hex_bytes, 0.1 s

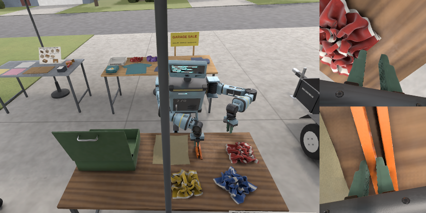R 259 1217 1190, 1 100 0, 100 -1 -3, 13. L 528 1095 1220, 0 99 -14, -46 12 88, 22. Base. Camera 1265, -3 56 83, 100 5 0

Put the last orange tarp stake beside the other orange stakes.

8037FC8208007FF810ECA800800800800800800CD5800800800
